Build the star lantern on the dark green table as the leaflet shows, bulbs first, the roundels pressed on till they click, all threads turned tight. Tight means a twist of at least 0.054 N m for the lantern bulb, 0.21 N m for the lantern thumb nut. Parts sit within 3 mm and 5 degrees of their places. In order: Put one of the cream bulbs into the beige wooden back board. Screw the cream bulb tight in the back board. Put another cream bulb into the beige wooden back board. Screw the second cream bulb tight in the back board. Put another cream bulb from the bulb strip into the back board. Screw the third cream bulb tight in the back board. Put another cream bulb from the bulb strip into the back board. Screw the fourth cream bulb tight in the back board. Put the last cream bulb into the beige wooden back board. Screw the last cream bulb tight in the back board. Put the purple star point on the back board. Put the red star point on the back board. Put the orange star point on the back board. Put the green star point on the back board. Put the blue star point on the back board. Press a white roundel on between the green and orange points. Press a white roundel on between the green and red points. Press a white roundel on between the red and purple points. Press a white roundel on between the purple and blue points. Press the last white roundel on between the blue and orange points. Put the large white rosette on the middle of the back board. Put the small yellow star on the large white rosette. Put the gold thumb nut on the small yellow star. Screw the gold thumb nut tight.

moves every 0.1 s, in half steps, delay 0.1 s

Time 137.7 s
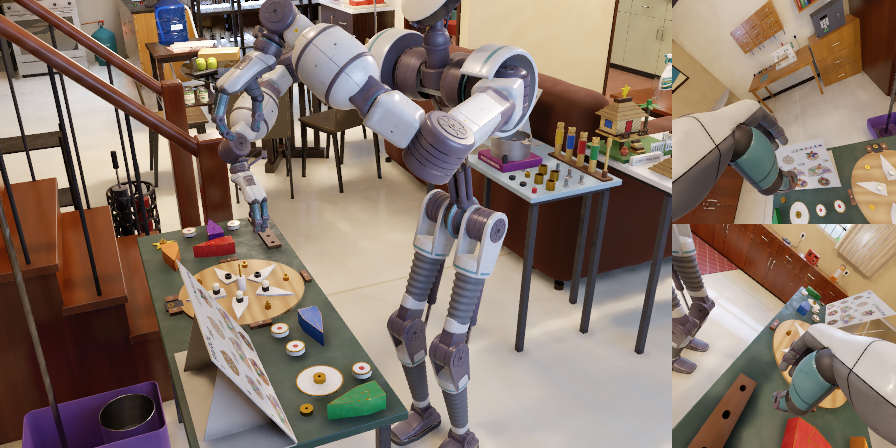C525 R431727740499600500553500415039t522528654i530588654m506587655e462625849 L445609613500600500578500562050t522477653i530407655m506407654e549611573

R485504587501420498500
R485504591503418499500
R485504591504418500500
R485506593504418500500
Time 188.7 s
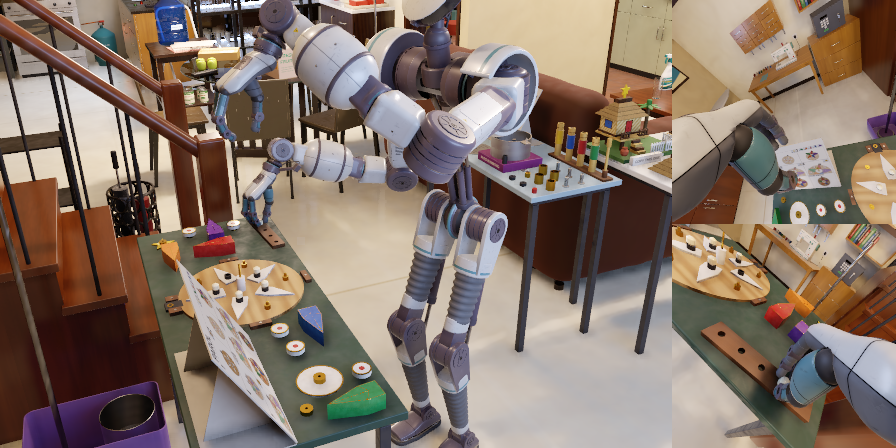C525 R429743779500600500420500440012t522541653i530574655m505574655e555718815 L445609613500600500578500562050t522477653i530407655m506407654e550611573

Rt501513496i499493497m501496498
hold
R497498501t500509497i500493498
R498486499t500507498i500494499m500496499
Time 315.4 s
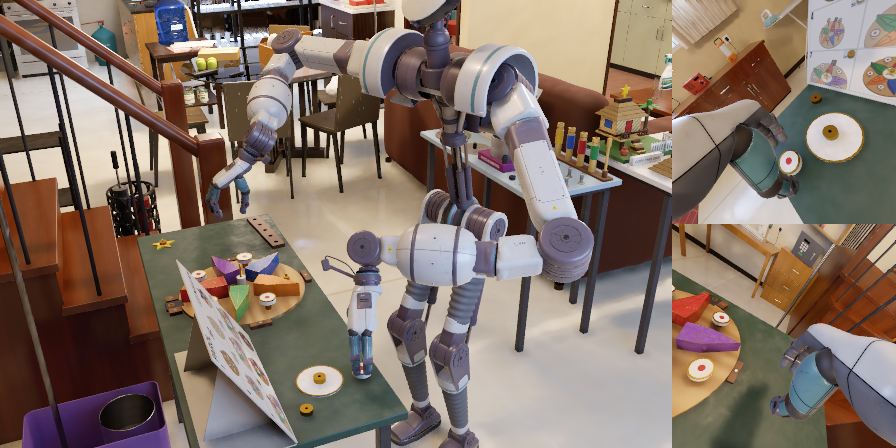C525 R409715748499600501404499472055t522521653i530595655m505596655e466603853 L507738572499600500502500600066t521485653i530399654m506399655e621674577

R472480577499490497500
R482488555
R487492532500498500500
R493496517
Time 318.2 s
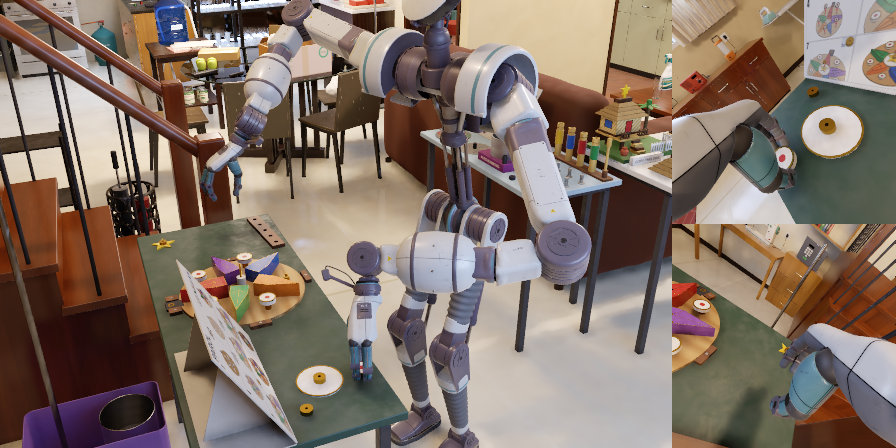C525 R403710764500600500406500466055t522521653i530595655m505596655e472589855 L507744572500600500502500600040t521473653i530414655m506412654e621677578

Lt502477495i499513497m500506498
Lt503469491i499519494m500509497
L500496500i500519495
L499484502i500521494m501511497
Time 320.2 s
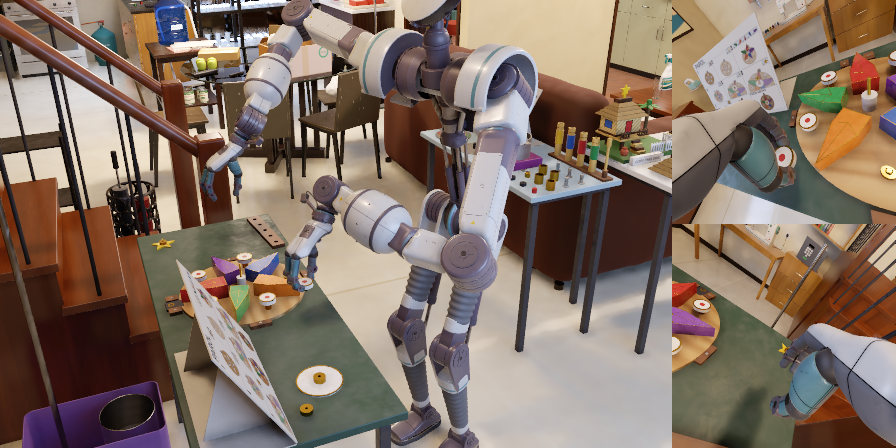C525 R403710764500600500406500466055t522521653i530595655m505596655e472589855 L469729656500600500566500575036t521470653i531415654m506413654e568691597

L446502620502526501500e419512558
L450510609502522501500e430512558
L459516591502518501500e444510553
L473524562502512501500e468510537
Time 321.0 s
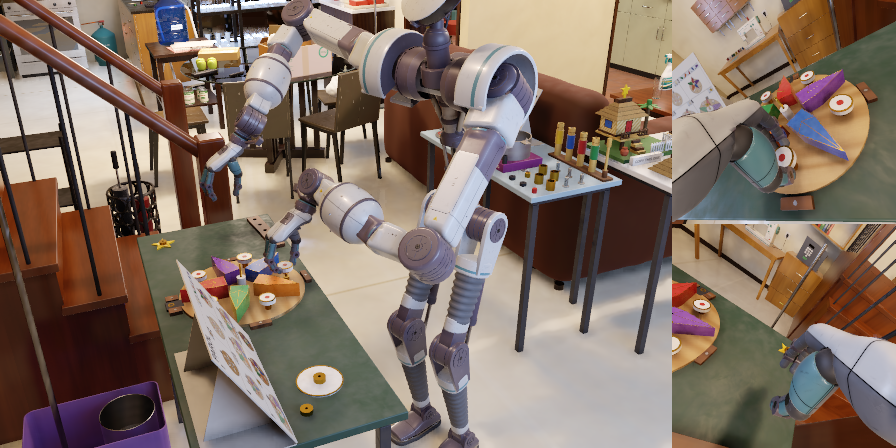C525 R403710764500600500406500466055t522521653i530595655m505596655e472589855 L456736685500600500580500561036t521470653i531415654m506413654e551695612

L500504500
hold
hold
L501500498
hold
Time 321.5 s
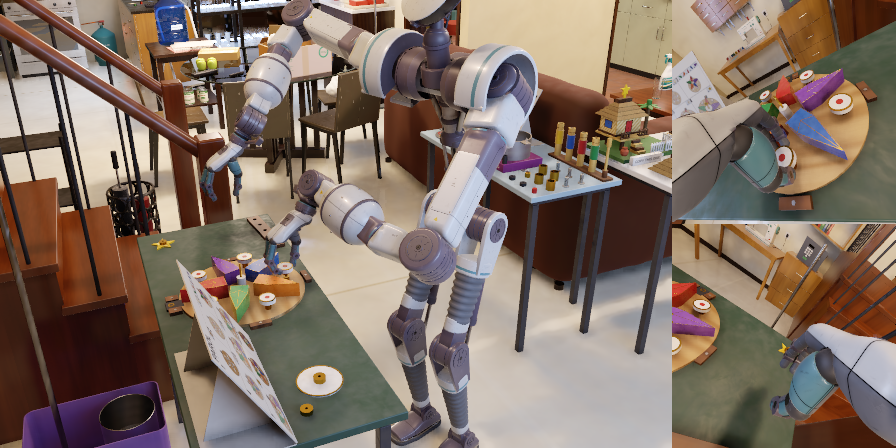C525 R403710764500600500406500466055t522521653i530595655m505596655e472589855 L456736685500600500579500561036t521470653i531415654m506413654e552695612

hold
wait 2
L502500501
L502504501
L502510501
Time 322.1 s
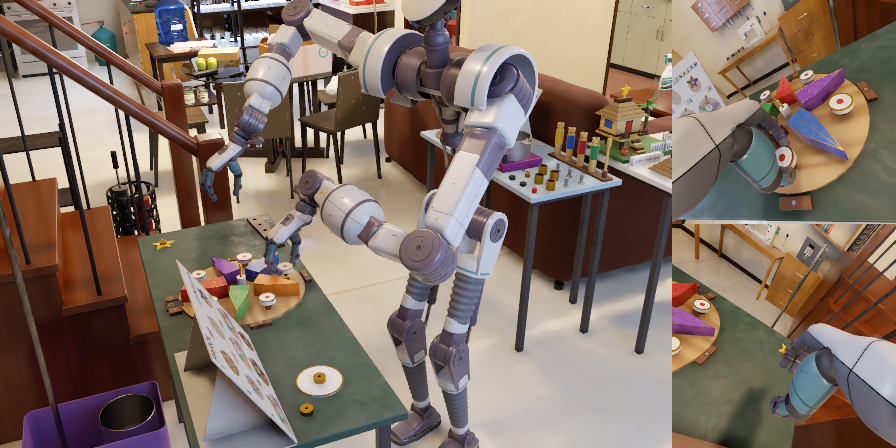C525 R403710764500600500406500466055t522521653i530595655m505596655e472589855 L456736685500600500579500561036t521470653i531415654m506413654e552695612

L502512501
L500512500
L500512500
L500512500
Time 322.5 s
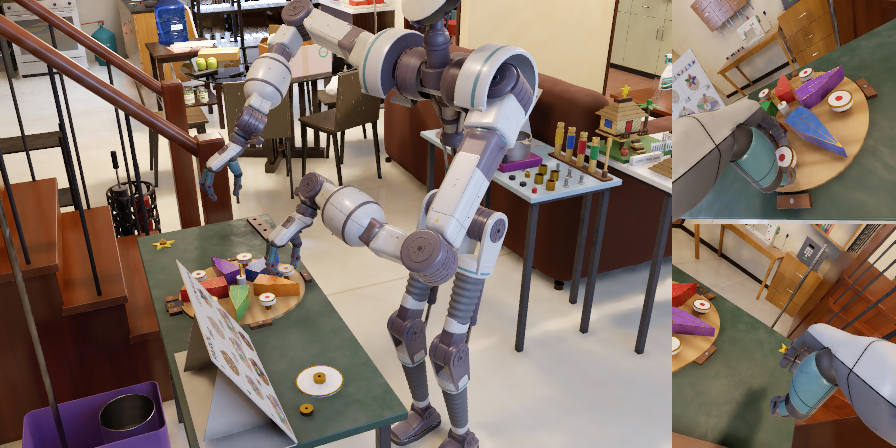C525 R403710764500600500406500466055t522521653i530595655m505596655e472589855 L456739685500600500579500561036t521470653i531415654m506413654e553696612

L500516500t504471492
L500520500
L501522498
L501522498
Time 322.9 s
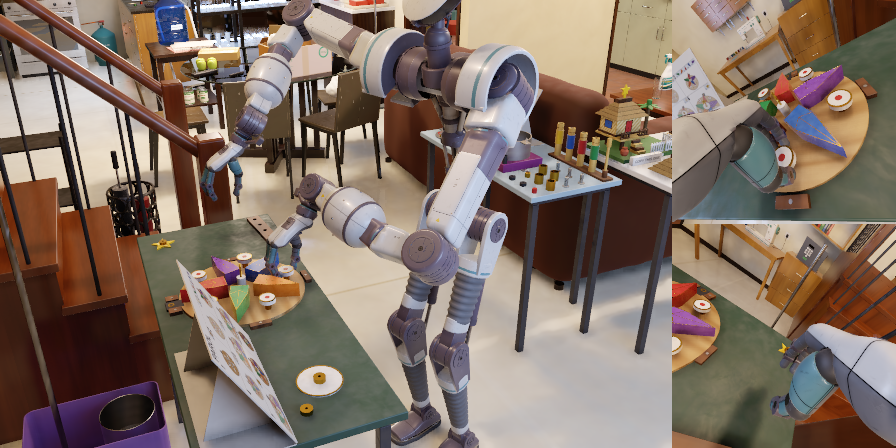C525 R404710764500600500406500466055t522521653i530595655m505596655e472589855 L456739685499600500579501561035t521470653i531415654m506413654e553696613

hold
hold
L501514498
L501506498e497496497
L500500500
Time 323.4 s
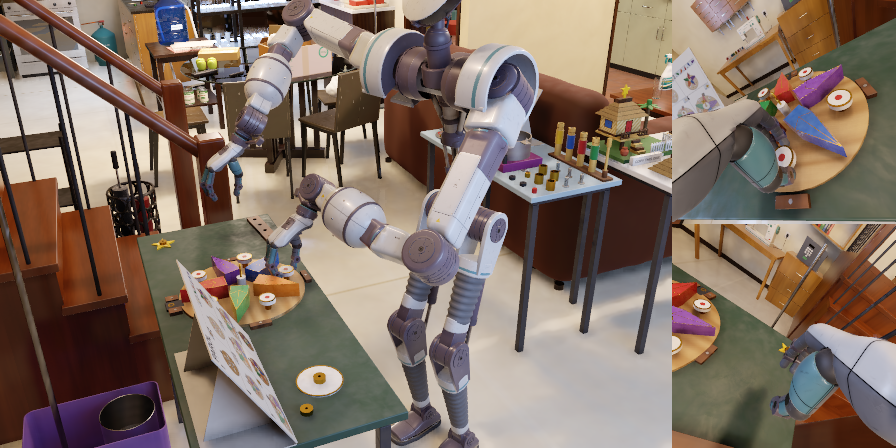C525 R404711764500600500406500466055t522521653i530595655m505596655e472589855 L456739685499600500580500561036t522470653i531415654m506413654e553696612

L500496500
hold
L500496500
Lt502471491
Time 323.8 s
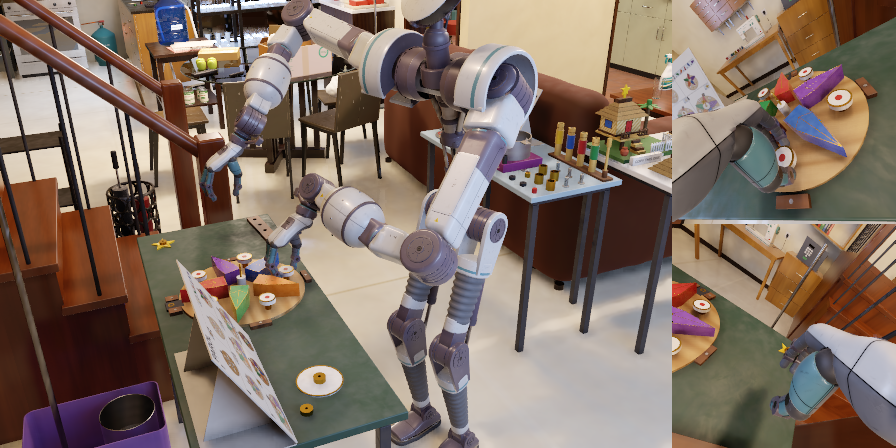C525 R403710764500600500406500466055t522521653i530595655m505596655e472589855 L456739685500600500580500561036t522470653i531415654m506413654e552696612

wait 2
Lt501485497i499510498m500505499
Lt501500500i500500501m500501500
Lt500501500i500499500m500499500
hold
L502498501t500500499i500499499m500499499
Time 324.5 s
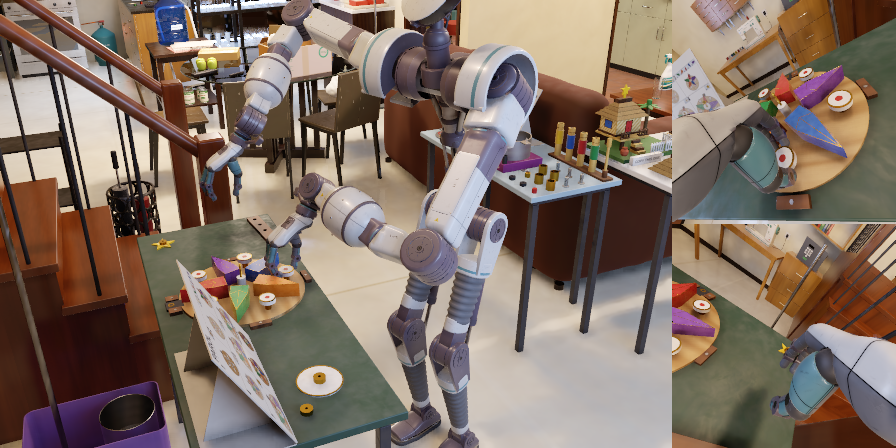C525 R403710764500600500406500466055t522521653i530595655m505596655e472589855 L456739685499600500579500561040t521473653i531413655m506412655e552695612

Lm500499500
Lt500505500i500495500m500495500
L500498500t500508500i499492500m500491500
L500486500m500490500
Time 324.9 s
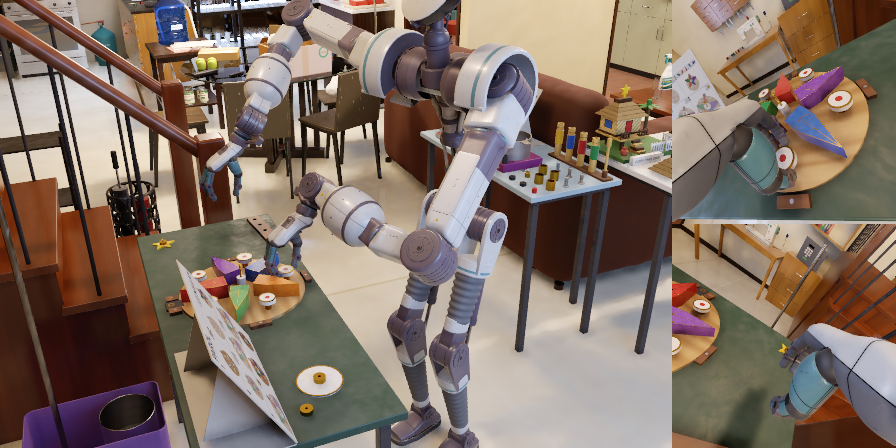C525 R403710764500600500406500466055t522521653i530595655m505596655e472589855 L457738685500600500579500561048t521476653i531408654m506408654e552695612

L499468497501502498500t500503500i499496500m500491500
L502444490501512498500m500498500
L505426476500526500500m500503500e499454448
L511430444500540500500e528436412
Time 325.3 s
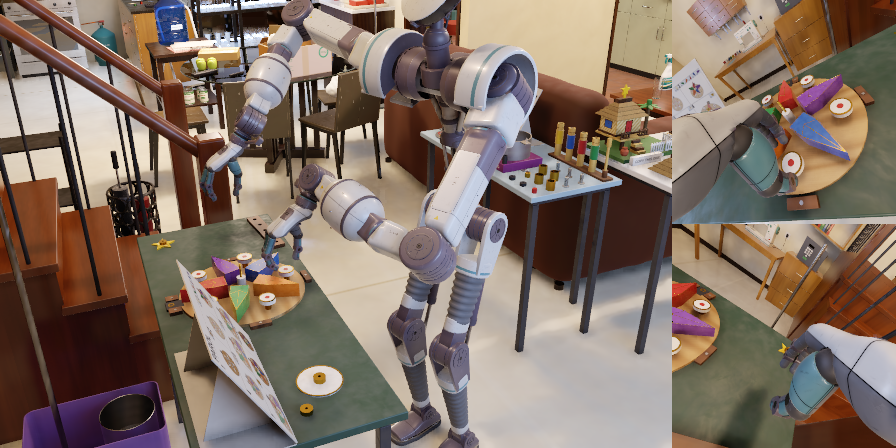C525 R403710764500600500406500466055t522521653i530595655m505596655e472589855 L457727683500600500585500553056t521480653i530404654m506402654e551690607

L520444411500550500500m500503500e564426388
L525466387501554498500e597422379
L526482381503556499500e613422390
L522490395504546500500e603432414
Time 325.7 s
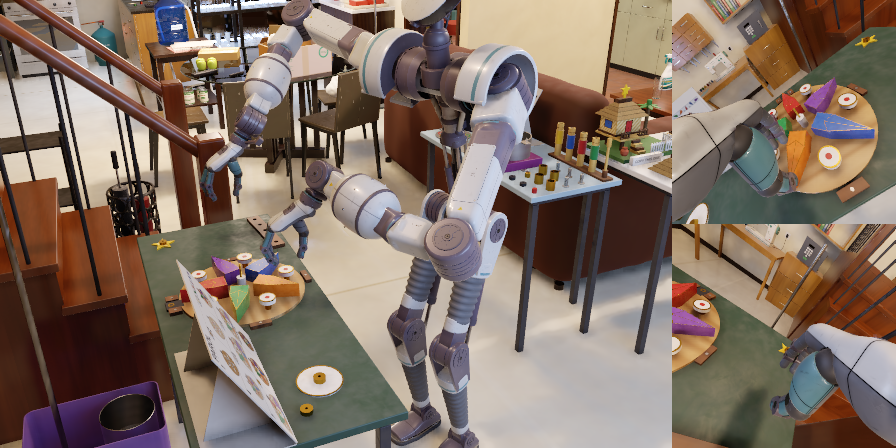C525 R403710764500600500406500466055t522521653i530595655m505596655e472589855 L461719661500600498599500517055t521479653i530404654m506404654e569674583

L519496419504532500500e579450441
L510500454502516501500e544472470
L502500484
hold
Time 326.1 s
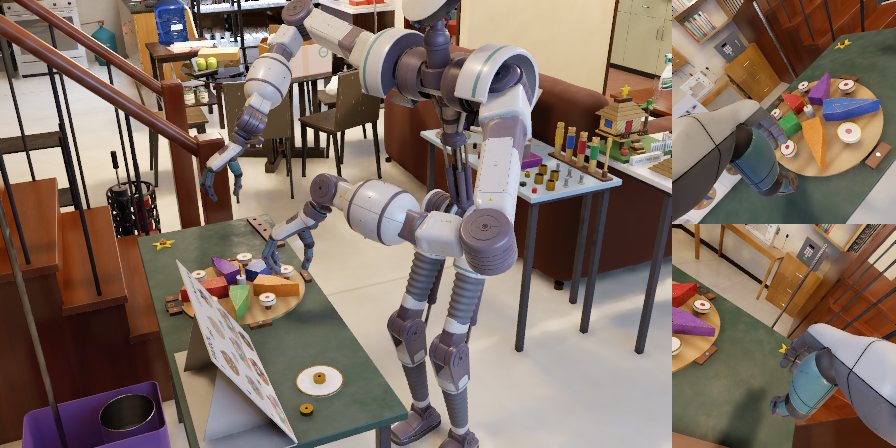C525 R403710764500600500406500466055t522521653i530595655m505596655e472589855 L464718650499600500600501502055t521479653i530404654m506405654e579667575

hold
hold
hold
hold
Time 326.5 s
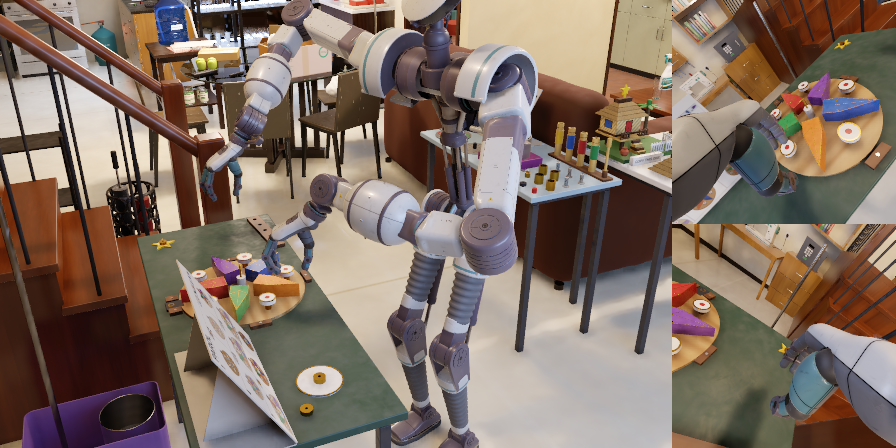C525 R403710764500600500406500466055t522521653i530595655m505596655e472589855 L464718650500600500600500502055t521479653i530404654m506405654e579667575

L501502498
hold
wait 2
Lt500501501i500499501m500501500
Lt500508502i498490502m500512496
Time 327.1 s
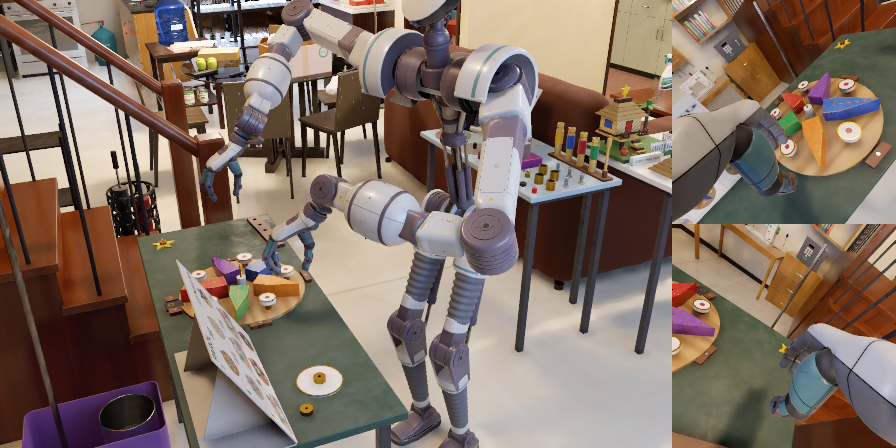C525 R403710764500600500406500466055t522521653i530595655m505596655e472589855 L464718650500600500600500502055t521480653i530404655m506405654e579667575

Lt500520502i496482502m501531476
Lt500527500i493473499m502539451
Lt501523498i494476496m502525452
Lt500516497m501509466
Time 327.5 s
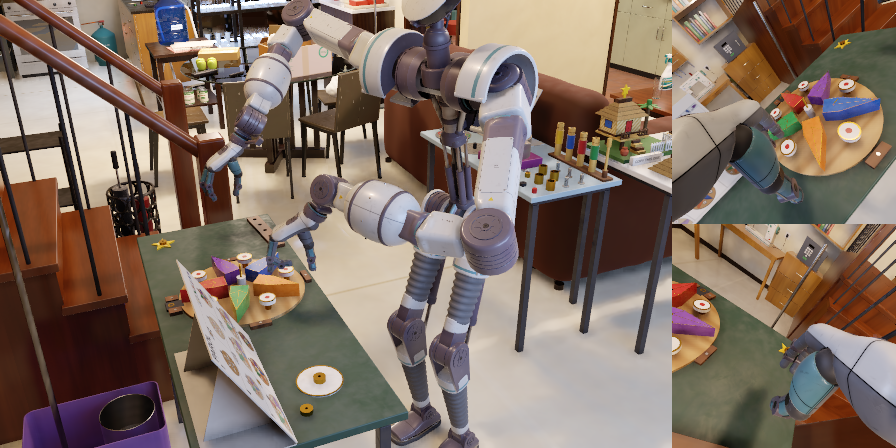C525 R403710764500600500406500466055t522521653i530595655m505596655e472589855 L464718650500600500600500502076t521506654i523376655m508444609e579667575

Lm501501486
Lm500501492
hold
Lm500501498
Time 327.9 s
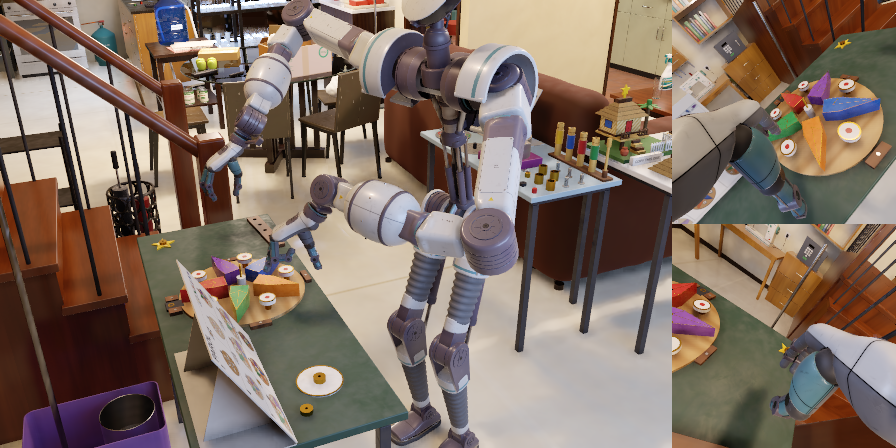C525 R403710764500600500406500466055t522521653i530595655m505596655e472589855 L464718650500600500600500502084t521514652i522374654m508445593e579667575

hold
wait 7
L503502486501506498500t500494501i499501500
L508506469501512498500t500490502i499505501
L511512444500522500500t500488501i500507500
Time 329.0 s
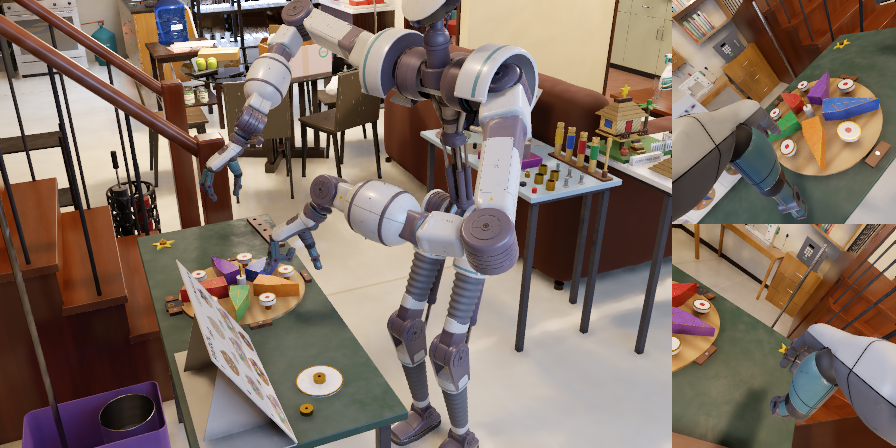C525 R403710764500600500406500466055t522521653i530595655m505596655e472589855 L464719648500600500600500499079t521511652i522376655m508446593e582665574

L517516425500532500500t500489500i500507499
L520516407502540501500t500489500i500507499
L522518397502548501500t500489500i500508499e555432464
L520518400503548499500t500490499i500509500e537424467
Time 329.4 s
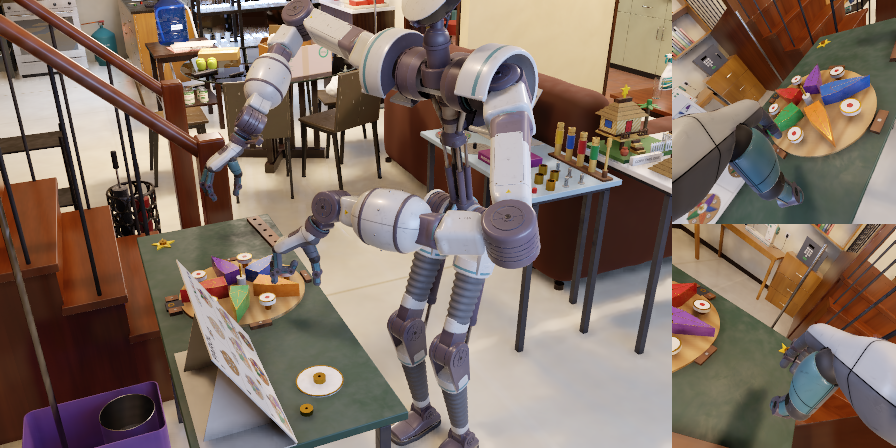C525 R403710764500600500406500466055t522521653i530595655m505596655e472589855 L468722631500600499597499474060t522496653i521386655m508446593e594655567

L516514410503546499500t500490494i500510496e524440477
L516514416503546499500t502489487i501510491e516466487
L516516416503546499500t502489483i502510486e511486494
L516516416502546501500t502495489i503509484e504506500
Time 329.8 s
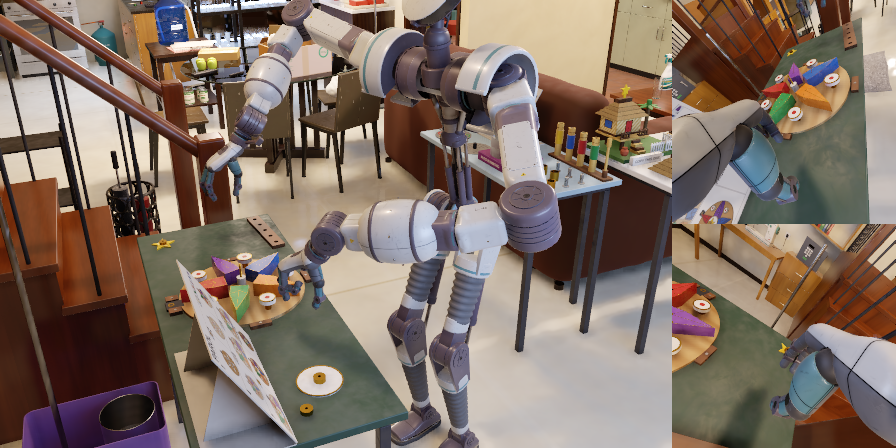C525 R403711764500600500406500466055t522521653i530595655m505596655e472589855 L472726612500600499582499442038t523482645i522401648m508446593e598646564

L519516409500548500500t501495492i501504492e498518506
L523522399501554498500i501504495
L521522392501558498500t500494497i500501502m500500499
L522528390501558498500t499501499i500500498m500499500
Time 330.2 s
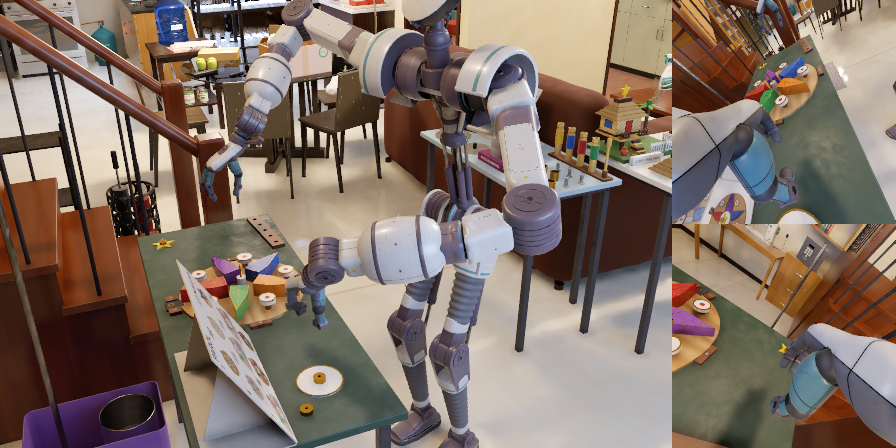C525 R403710764500600500406500466055t522521653i530595655m505596655e472589855 L477730592499600500555500416028t524475634i524408636m508446593e596650565

L522536397501554498500t500501502i500501499m500500499
L519540409499546497500t500496501i501507497m500500497e439508512
L515540431499536497500t500500499i500500499m500501500e444504512
L508536458497524497500t500498498i500502499
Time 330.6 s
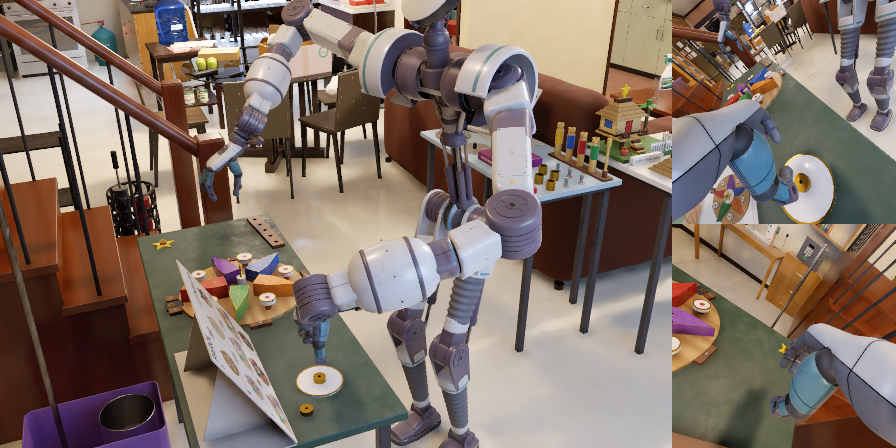C525 R403710764500600500406500466055t522521653i530595655m505596655e472589855 L481737571499600501521501402024t524473635i525412635m508446591e585653568

L505530483497514497500t500502499i499497501m500500502
L500518494
L500510500
L500506500i500499500
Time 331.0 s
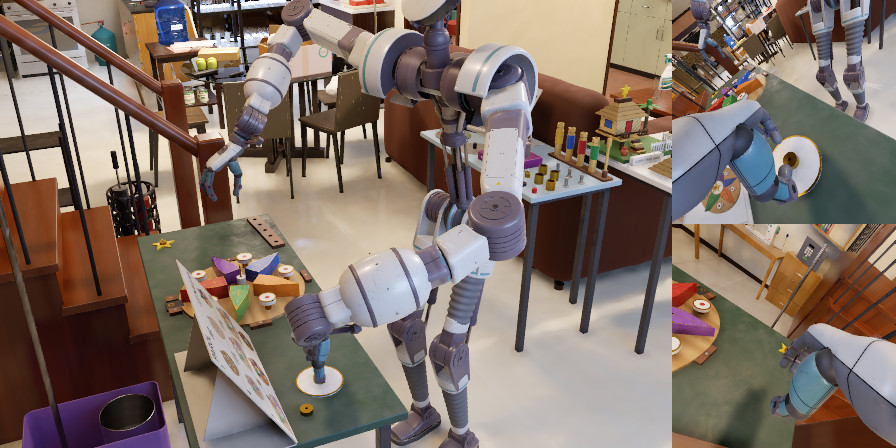C525 R403710764500600500406500466055t522521653i530595655m505596655e472589855 L482742567500600501512501401026t524474633i525410635m508446593e581654569

hold
hold
hold
hold
hold
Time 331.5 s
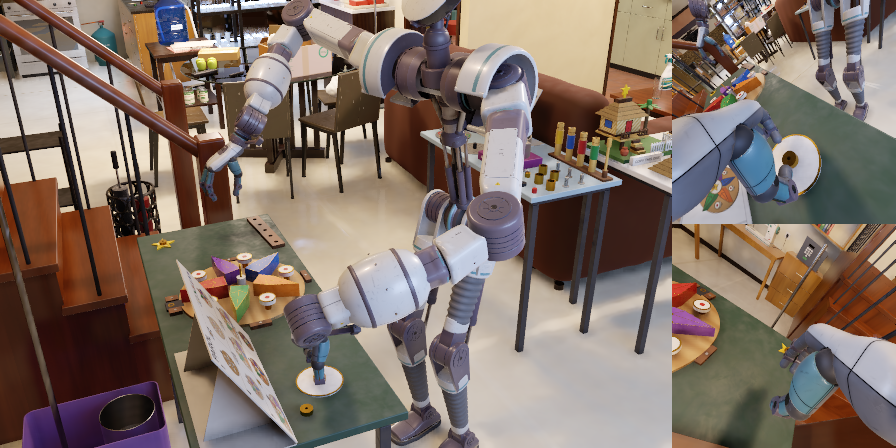C525 R403710764500600500406500466055t522521653i530595655m505596655e472589855 L482743567500600500512500401026t524474633i525409635m508446593e581655569

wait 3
L499518502t500496500i500504500
L499538504t500497499i500503499
L499540504t501492498i501508497m500500497
L498526499t500499500i500502500m500499500
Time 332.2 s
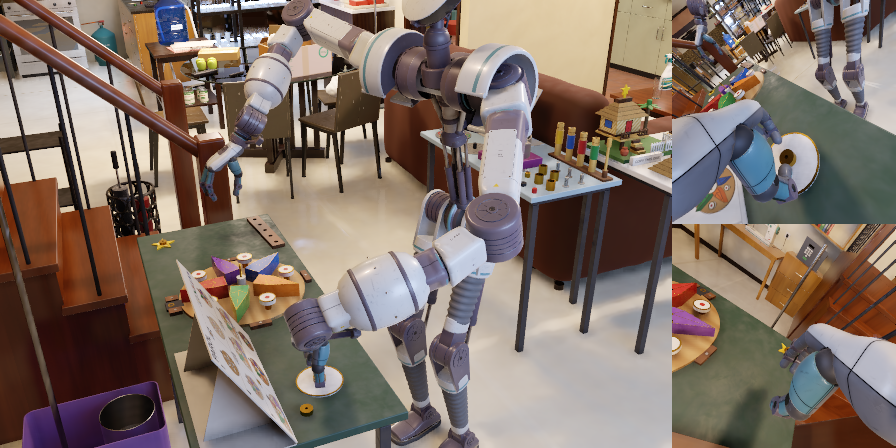C525 R403711764500600500406500466055t522521653i530595655m505596655e472589855 L482748568500600500512500401022t524471633i525412635m508446593e579658571

L500516500t500498500i500504500m500500499
L502510501t500494499i501507499m500500497
L500502500t500501501i500498501m500500501
Lt500503501
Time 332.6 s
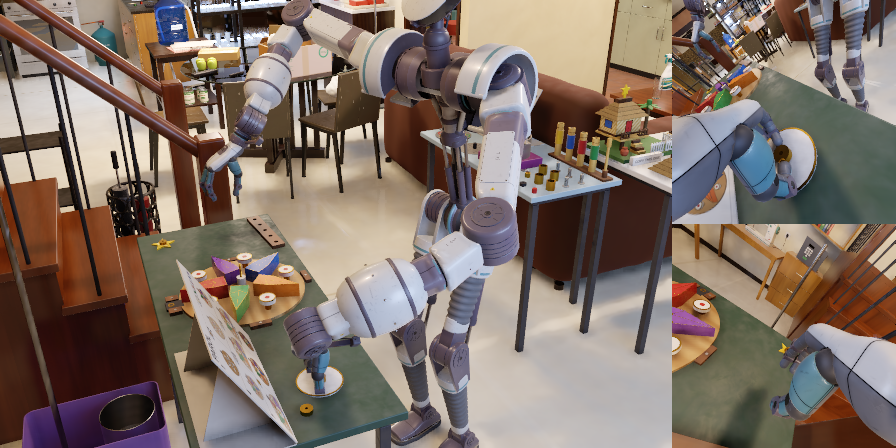C525 R403710764500600500406500466055t522521653i530595655m505596655e472589855 L482751568500600500512500401014t524466632i526419634m508446590e579659572

Li499493502
L500502500t500503500
Lt500499500i500500501
Lt500495500i500504501
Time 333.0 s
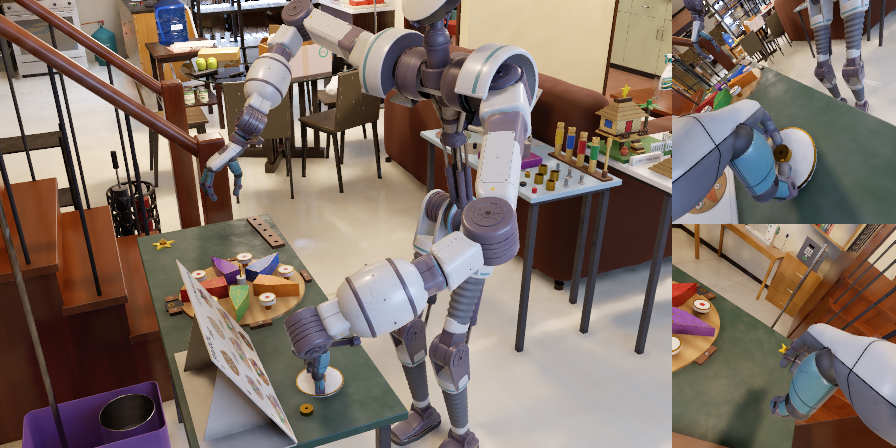C525 R403710764500600500406500466055t522521653i530595655m505596655e472589855 L482751567500600500512500401020t524470633i526414634m508445593e579659572

L500502500
Lt500496500i500504501
L501502498t500502500i501504501
Li501504501
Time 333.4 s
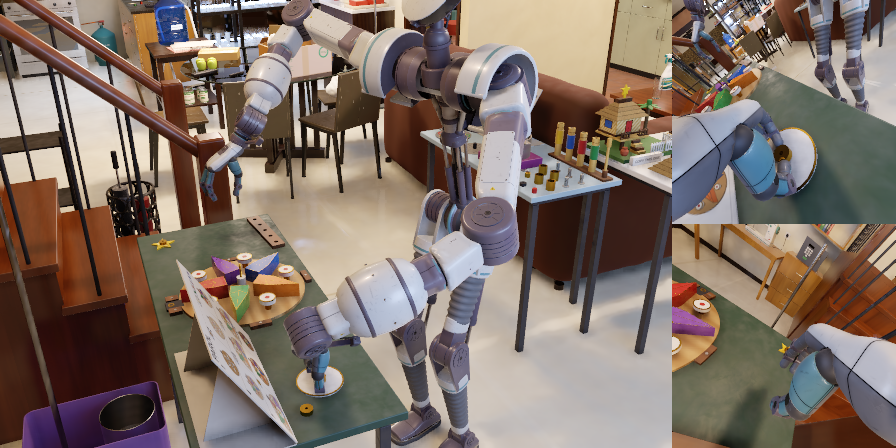C525 R403710764500600500406500466055t522521653i530595655m505596655e472589855 L481751568500600500512500401014t524467634i526419635m508445593e579659572

Li501505501
Lt500499499i500501499
Lt500495498i500502498m500500497
Lt500491497i500504497m500501496
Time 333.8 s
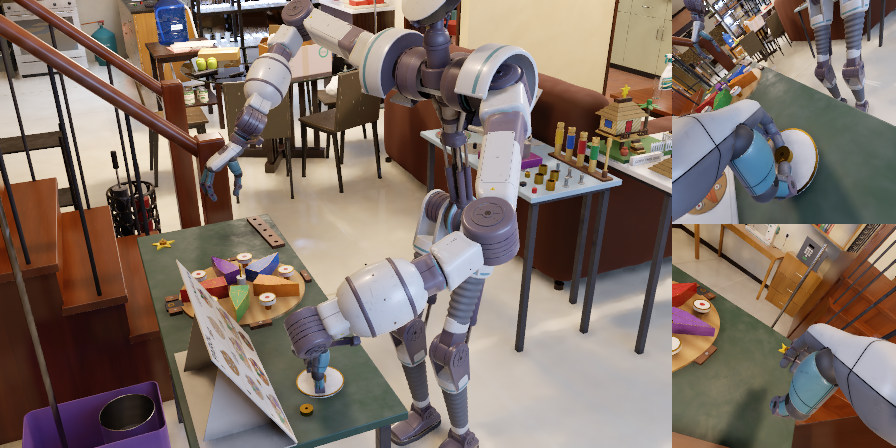C525 R403710764500600500406500466055t522521653i530595655m505596655e472589855 L482751568500600500512500401014t524468633i527422634m508445592e579659572

Li501506498
Lt500493498i501507498m500500496
Li501508498m500500496
Lm500500496
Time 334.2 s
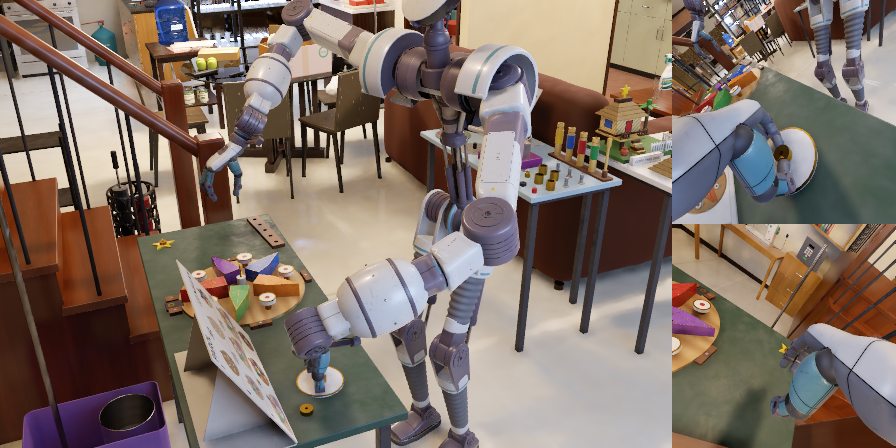C525 R403710764500600500406500466055t522521653i530595655m505596655e472589855 L482751567500600500512500401011t524465633i526422634m508446587e579659572

Lm500500496
L500498500
L499486502i501507497m500500496
L495470507e506482490
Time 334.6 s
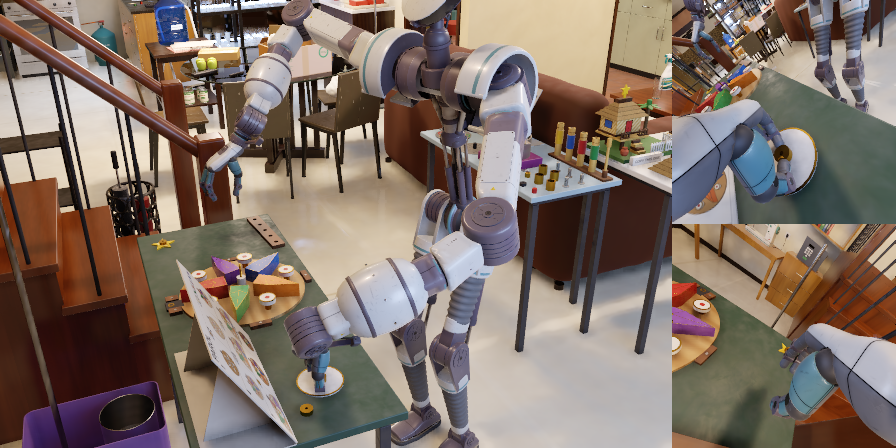C525 R403710764500600500406500466055t522521653i530595655m505596655e472589855 L482750568500600500512500401011t524465633i526422635m508446583e579658571

L485456526i502508497m500499497e504476489
L471450551e498480495
L456452579e485488500
L444460598m500499499e472492506
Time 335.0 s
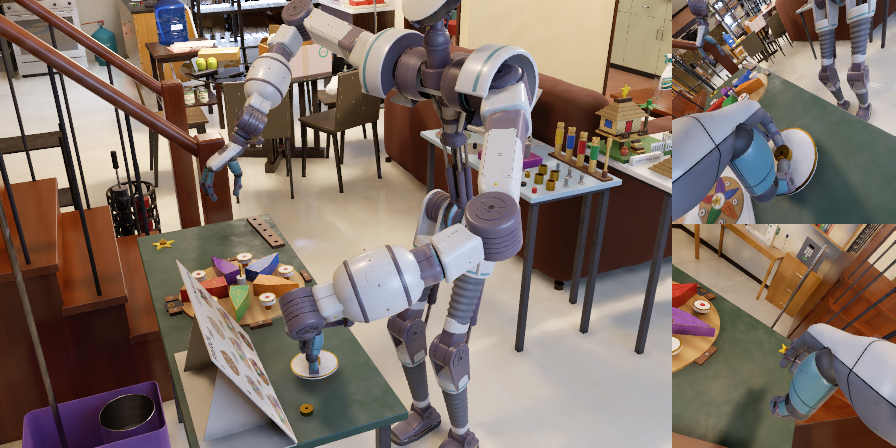C525 R403710764500600500406500466055t522521653i530595655m505596655e472589855 L476740578500600499512500401011t524465633i527422635m508445580e579654570

L439470611e461498511
L436470612e455500515
L437474615e450502519
L438476613e444502523
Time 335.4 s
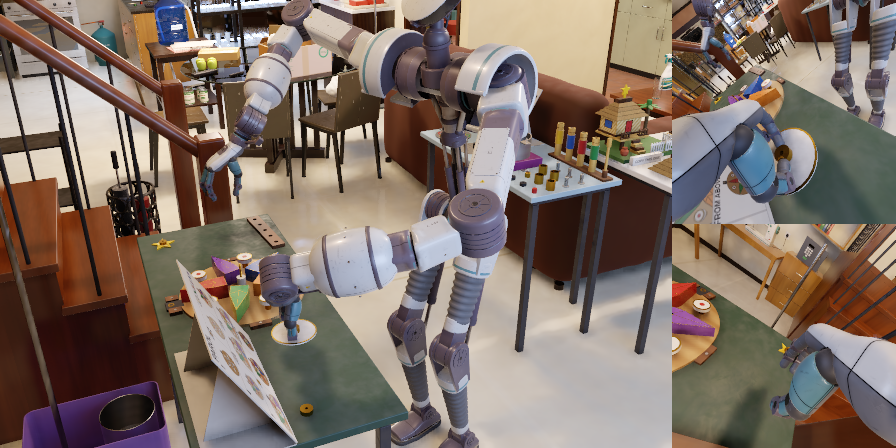C525 R403710764500600500406500466055t522521653i530595655m505596655e472589855 L462734602501600499512499401011t524465633i527422635m508444579e569654573

L437476615e440504526
L437476615e436502531
L437478615e433502534
L435476614e431500539
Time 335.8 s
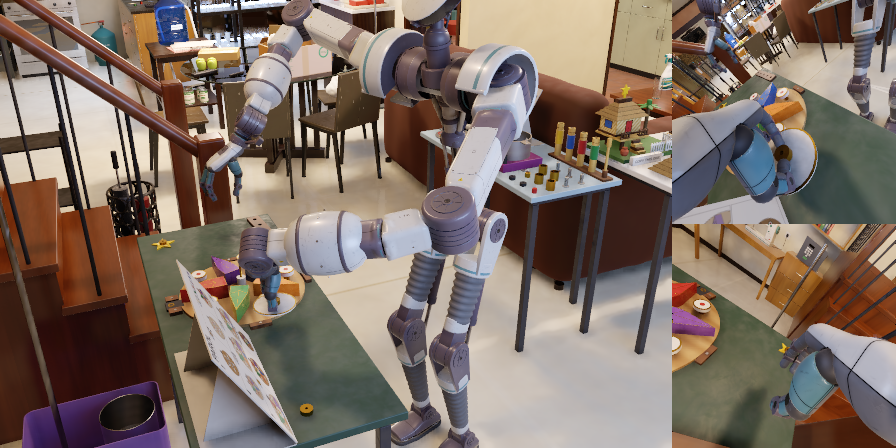C525 R403710764500600500406500466055t522521653i530595655m505596655e472589855 L449728627501600500512500401011t524465633i527422635m508444579e554654579

L437480615e427500542
L437478615e427498548
L437480615e427498555
L436480612e427496559
